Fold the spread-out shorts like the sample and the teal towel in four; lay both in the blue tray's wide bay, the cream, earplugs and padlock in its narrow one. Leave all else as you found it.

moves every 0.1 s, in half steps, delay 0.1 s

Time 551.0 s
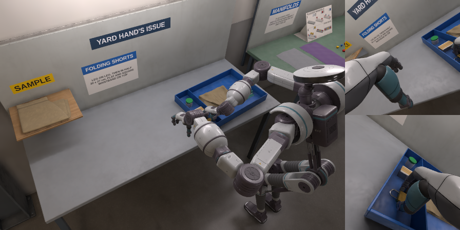C547 R580869584499600502444498583035t522529653i530584654m506584654e676795640 L526820521500600500560500420105t521505653i530379655m506380655e592763397

hold
R500500500t501512497i500492498m500497500
Rt501505499i500497499m500499500
Rt500499500i500501500m500500499
Rm500501499
Rt500499500m500501500
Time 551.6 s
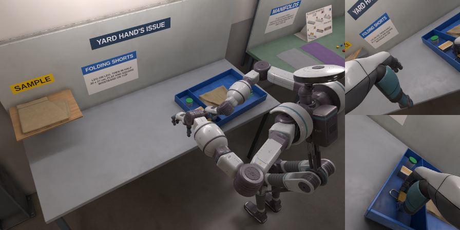C547 R580869584499600502444498583038t522527653i530585654m506585654e676795640 L526820521500600500560500420105t521505653i530379655m506380655e592763397

Rt500499500i500501500m500501500
Rt500498500i500502500m500502500
Rt500494500i500507500m500506500
Rt500494500i500508500m500508501
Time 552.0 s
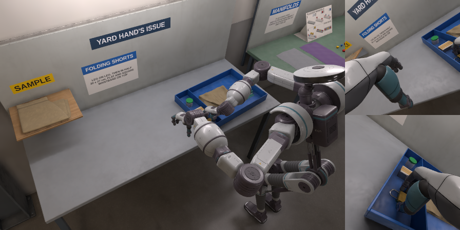C547 R580869584499600502444498583041t522526653i530587654m506587654e676795640 L526820521500600500560500420105t521505653i530379655m506380655e592763397

Rt500496500
hold
hold
Ri500501500
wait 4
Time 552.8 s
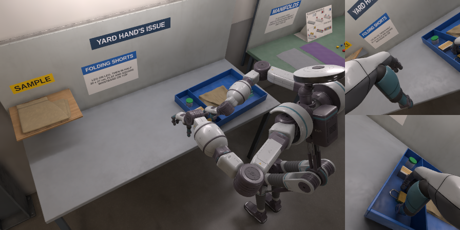C547 R580869584499600502444498583054t521521653i530595654m506594655e676795640 L526820521500600500560500420105t521505653i530379655m506380655e592763397

R500492500
R500484500
R500474500
R501472499
R500468500
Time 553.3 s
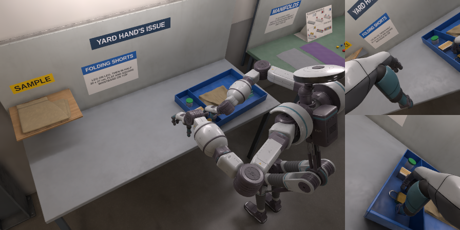C547 R580867584498600502444498583054t521521653i530595654m506594655e676794641 L526820521500600500560500420105t521505653i530379655m506380655e592763397

R500464500
R499458501
R501452501
R506444503
